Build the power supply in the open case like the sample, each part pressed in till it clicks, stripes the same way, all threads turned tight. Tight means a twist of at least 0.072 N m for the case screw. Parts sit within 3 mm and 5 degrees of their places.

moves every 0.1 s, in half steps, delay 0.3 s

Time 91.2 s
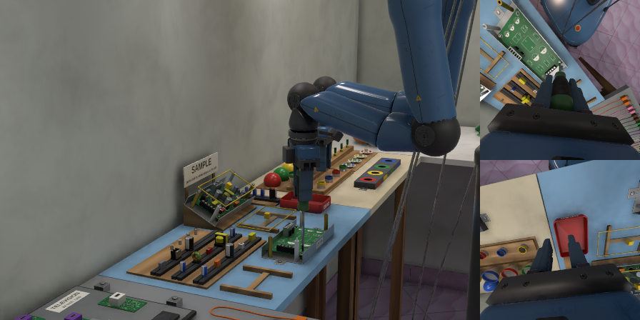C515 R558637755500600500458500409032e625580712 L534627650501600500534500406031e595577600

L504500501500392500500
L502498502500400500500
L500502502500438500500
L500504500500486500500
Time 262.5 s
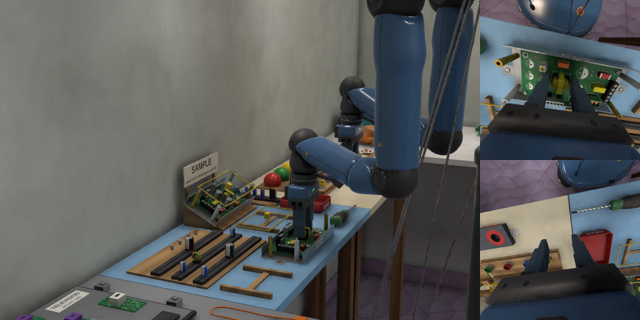C515 R579638764500600500458500409045e631603708 L537659679500600500458500409043e579603611

hold
L500488500
L500474500
L498460500
L493456497
L480466487
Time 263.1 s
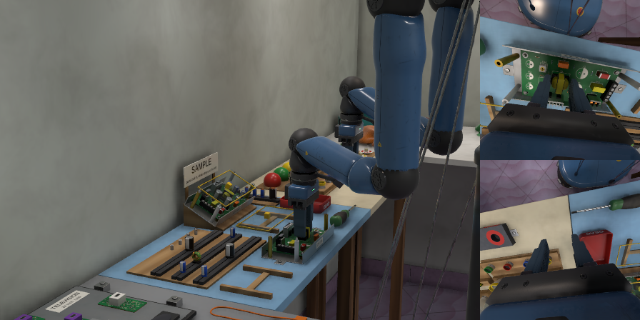C515 R579638764500600500458500409045e631603708 L537658678500600500458500409037e579603611

L464482478500500500490
L444492467
L427498456
L418500449
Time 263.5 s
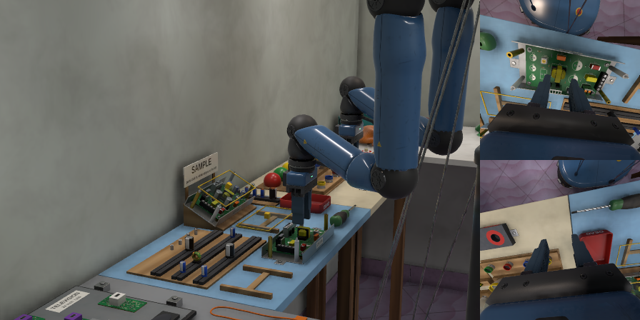C515 R579638764500600500458500409045e631603708 L535650677500600500458500409037e579603611

L412498448
L410498449
L408498447498502500500
L410498447
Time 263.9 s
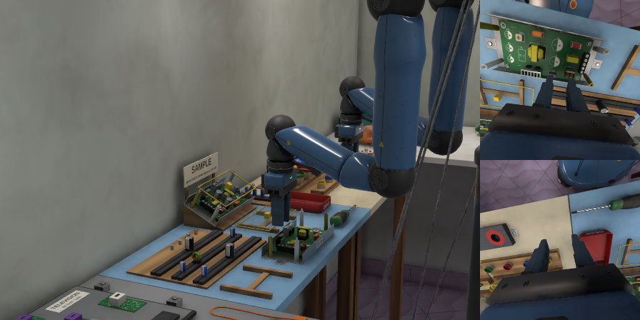C515 R579638764500600500458500409045e631603708 L520649668500600501458501409027e577603614

L410498447
L410500447
L410498449
L417498452
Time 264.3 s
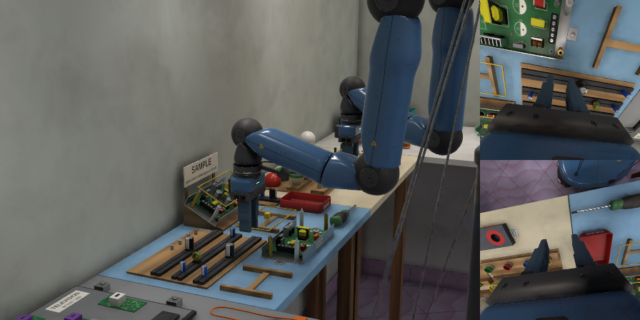C515 R579638764500600500458500409045e631603708 L500648656501600500457501410027e569603619

L428500458
L446504469
L462510478
L480518487
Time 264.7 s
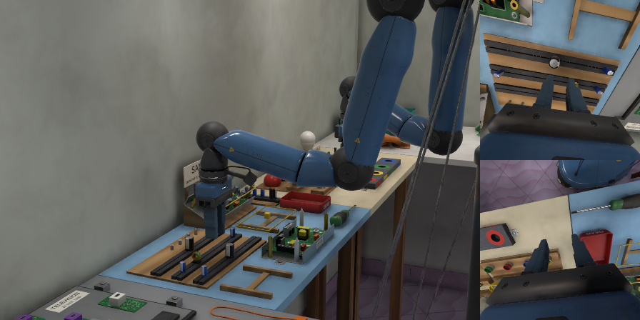C515 R579638764500600500458500409045e631603708 L481648645501600500457501410027e556600622

L493520495
L500512500500500502500
hold
L500500500
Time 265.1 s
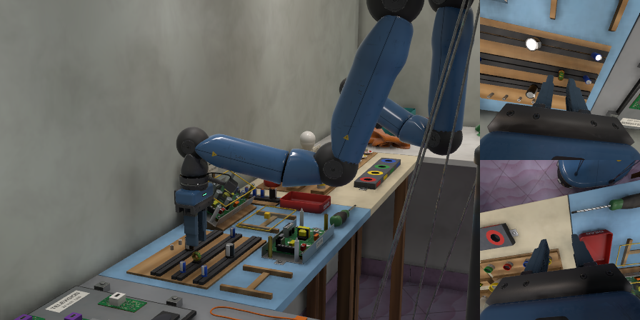C515 R579638764500600500458500409045e631603708 L472651639501600500457500410027e549599622

hold
hold
L498512500
L498524498
L500528498
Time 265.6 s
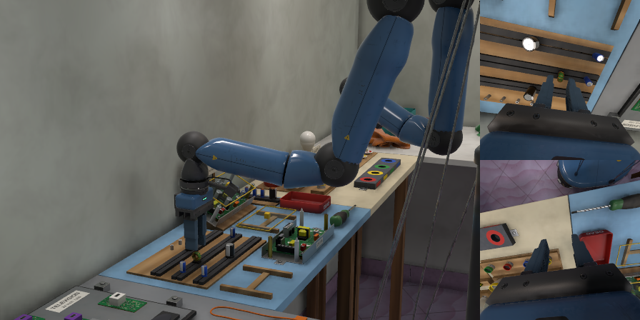C515 R579638764500600500458500409045e631603708 L472652639500600500457500410027e549599622

L500526500
L500516500
hold
hold
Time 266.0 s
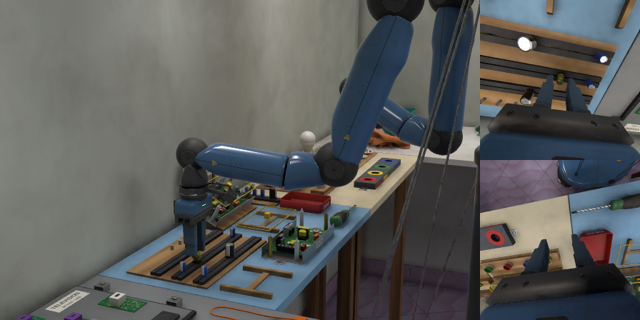C515 R579638764500600500458500409045e631603708 L471657639500600500457500410027e549599622

L500500500500502500473
hold
L500500500500500500500
hold
hold
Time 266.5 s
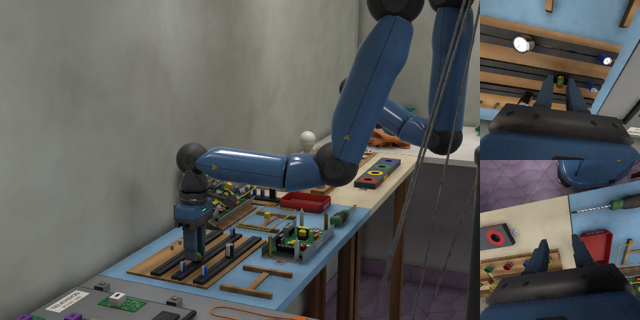C515 R579638764500600500458500409045e631603708 L471659639500600500456500410027e549599622

hold
hold
hold
L500486500
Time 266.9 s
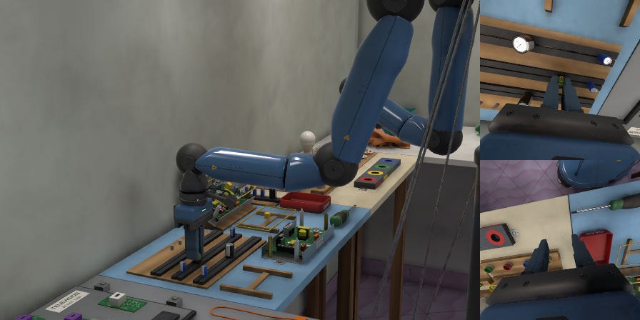C515 R579638764500600500458500409045e631603708 L471659639500600500456500410012e549599622

L502470500
L505450503
L512436508
L535446524
L558470541
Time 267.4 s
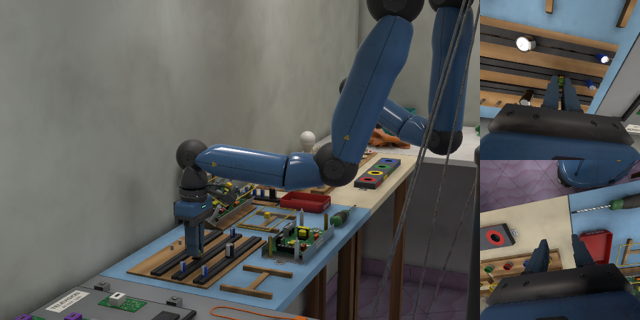C515 R579638764500600500458500409045e631603708 L471656639500600500456500410012e549599622

L574488552
L581496559
L584500561
L584502561
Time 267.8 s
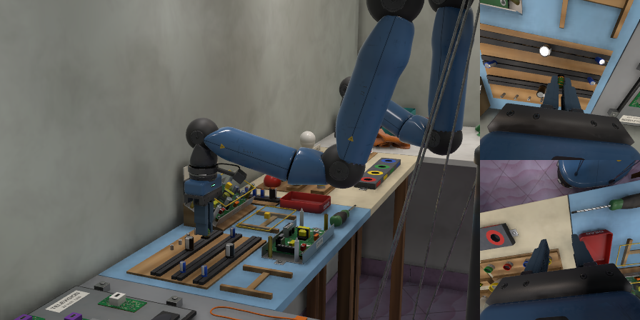C515 R579638764500600500458500409045e631603708 L478645645500600500456500410012e554600622

L584502563
L582502563502498498500
L582500561
L584500561
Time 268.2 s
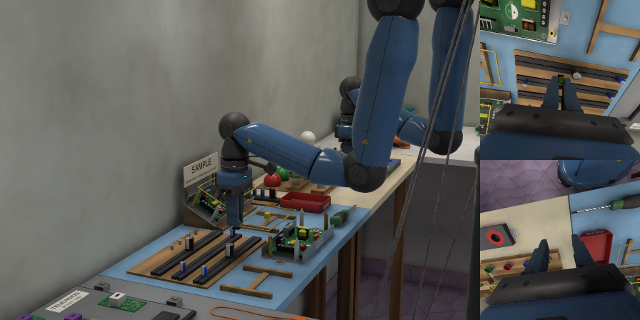C515 R579638764500600500458500409045e631603708 L497644658500600500456499410012e566602621

L584502563500500500500
L584502563
L581502559
L572508554
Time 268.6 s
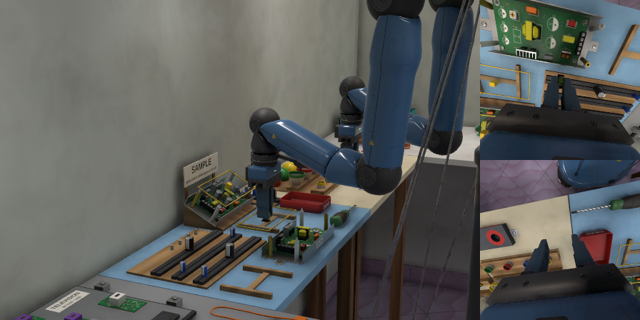C515 R579638764500600500458500409045e631603708 L515644672500600500457500410012e572603619

L554532541
L533552527
L516550511
L505534503
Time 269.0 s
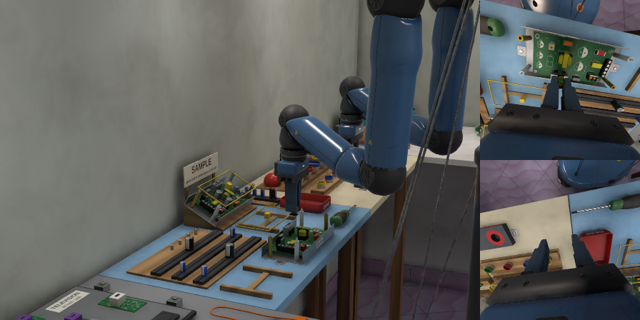C515 R579638764500600500458500409045e631603708 L533645685499600499457499410012e574603619

L500516500
hold
hold
hold
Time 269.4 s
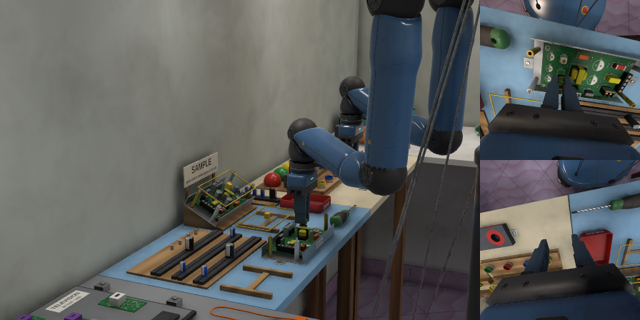C515 R579638764500600500458500409045e631603708 L537655688500600500457500410012e574603618

hold
hold
L500500500
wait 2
L500508500
L500514500
L500514500
L502512500
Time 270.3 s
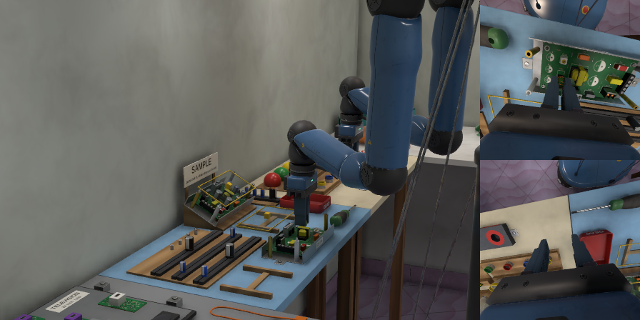C515 R579638764500600500458500409045e631603708 L537656688500600500457500410012e574603618

hold
hold
L500502500
hold
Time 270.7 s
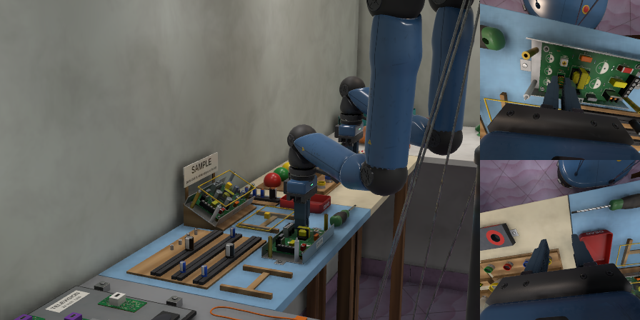C515 R579638764500600500458500409045e631603708 L537659688500600500457500410012e575603618

hold
L500506500
L500510500
L500514500
L500516502
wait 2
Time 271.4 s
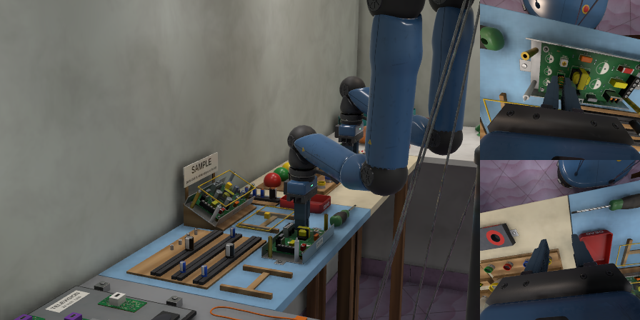C515 R579638764500600500458500409045e631603708 L537659688500600500457500410012e575603618

L500512500
L500506500
L500502500
L500498500
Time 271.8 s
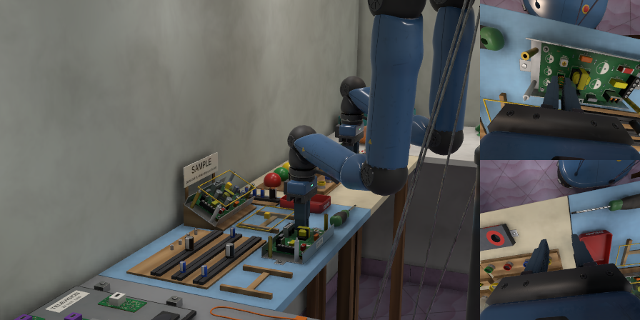C515 R579638764500600500458500409045e631603708 L537659688500600500457500410012e574603618

L500496502
hold
hold
L500498502
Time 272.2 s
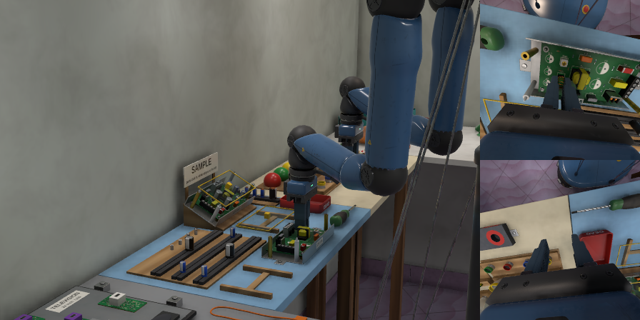C515 R579638764500600500458500409045e631603708 L537659688500600500457500410012e575603618

L500500502500498500510
L500500502500498500504
hold
hold
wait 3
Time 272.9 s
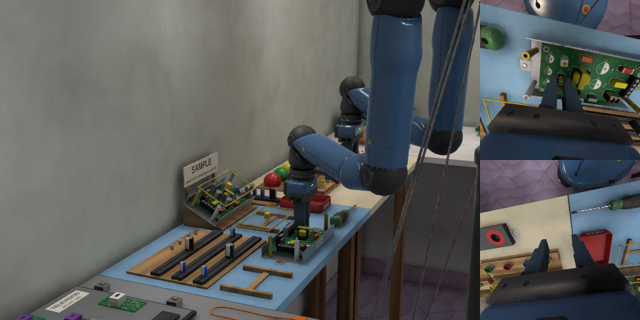C515 R579638764500600500458500409045e631603708 L537659689500600500457500410021e574603618

L500488498
L500472498
L499460496
L495456493
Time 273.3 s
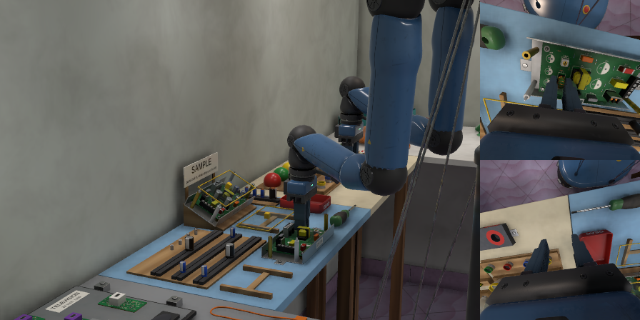C515 R579638764500600500458500409045e631603708 L537659689500600500458500409016e574603618

L484466480
L470482465500500500511
L454494447
L442498435500502500500
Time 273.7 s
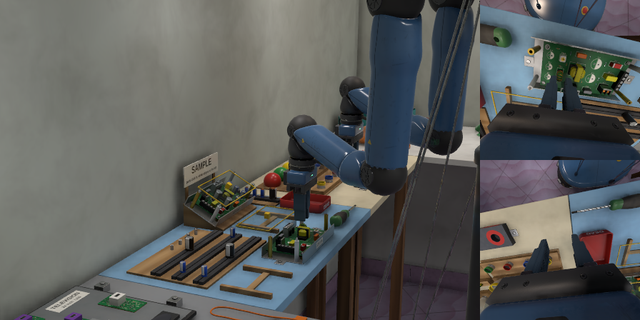C515 R579638764500600500458500409045e631603708 L537651688500600500458500409016e574603618

L436500424
L431498421
L429498419
L429500419
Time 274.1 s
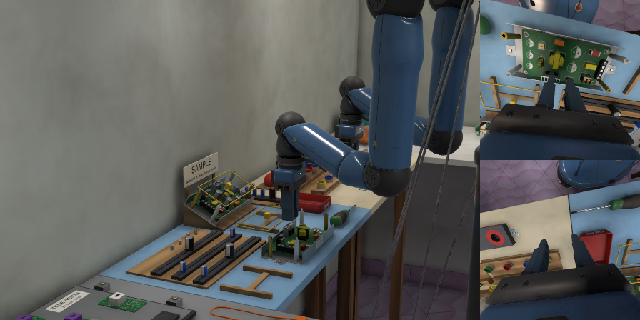C515 R579638764500600500458500409045e631603708 L527649677500600500457500410027e576603615

L429500421
L429500421
L429498419
L429498419
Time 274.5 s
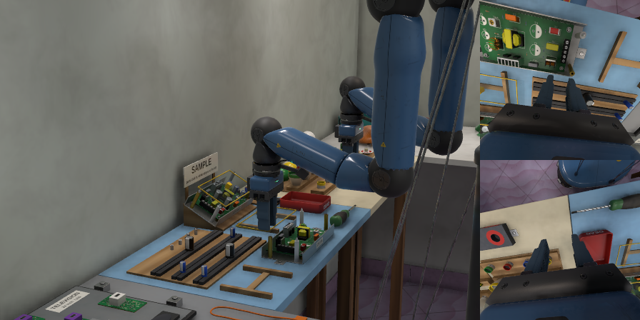C515 R579638764500600500458500409045e631603708 L512648659501600500457501410027e577603615

L429498419
L431500419
L434500424
L440500433
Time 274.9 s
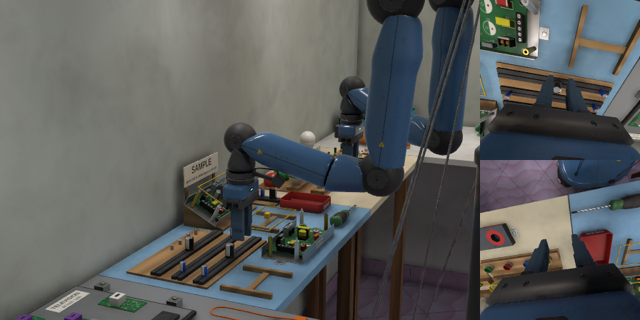C515 R579638764500600500458500409045e631603708 L496648641500600500457501410027e571603617

L452506447
L467514463
L482520481
L493524493
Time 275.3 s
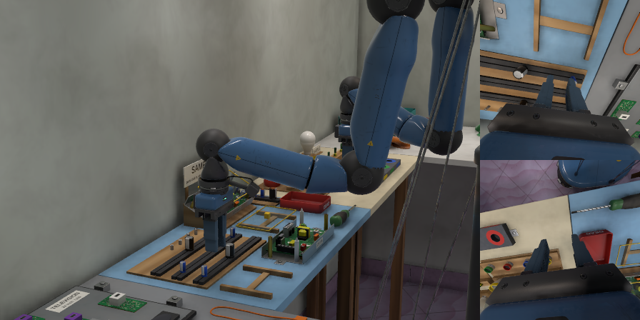C515 R579638764500600500458500409045e631603708 L482648624500600500457501410027e561602617

L498516498
L500504500
hold
hold
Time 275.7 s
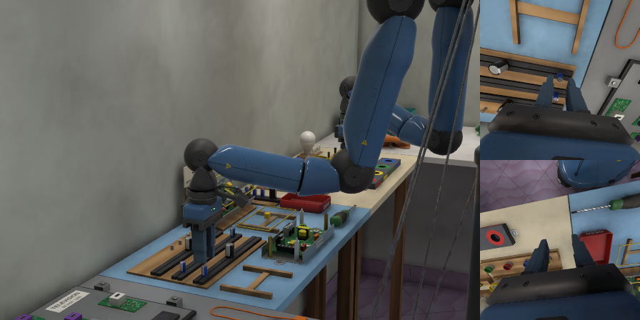C515 R579638764500600500458500409045e631603708 L478653619500600500457500410027e557601616

hold
L500510500500502500500
L500520500
L500522500
L500520500
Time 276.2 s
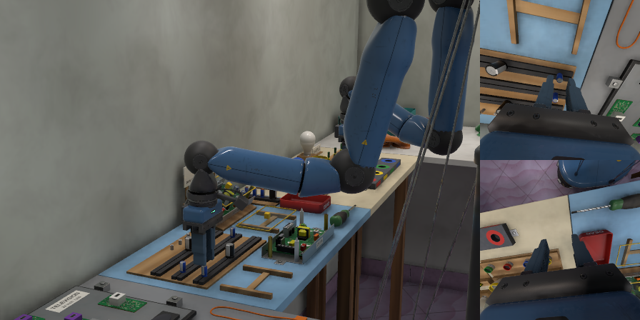C515 R579638764500600500458500409045e631603708 L477653619500600500457500410027e557601616

L502512500
hold
L500500500
L500500500500500500473
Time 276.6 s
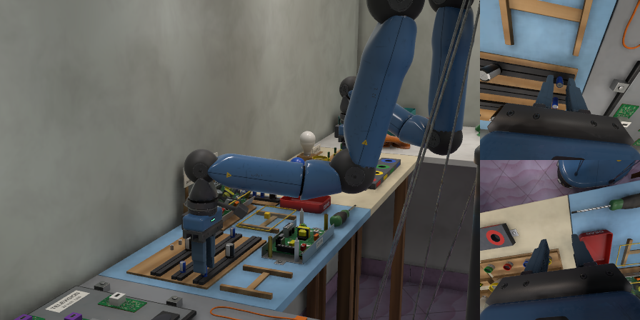C515 R579638764500600500458500409045e631603708 L477658619500600500456500410027e557601616

hold
hold
hold
hold
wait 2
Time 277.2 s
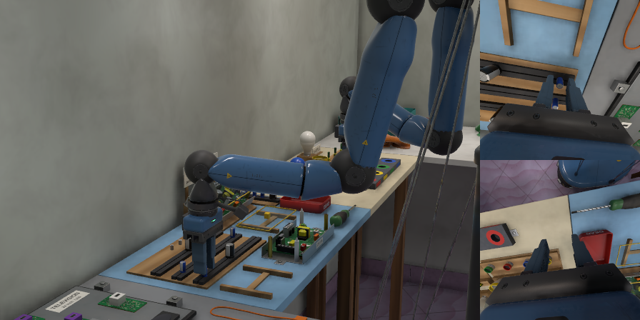C515 R579638764500600500458500409045e631603708 L478658619500600500456500410021e557601616

hold
L500486500
L500470502
L503448506
L510434512
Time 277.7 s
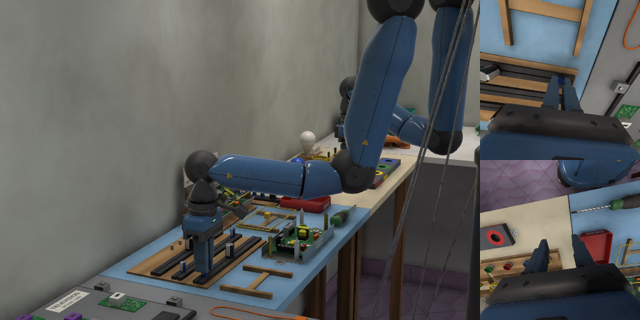C515 R579638764500600500458500409045e631603708 L478658619500600500456500410011e557601616

L528448534
L547472559
L560488575
L565498580
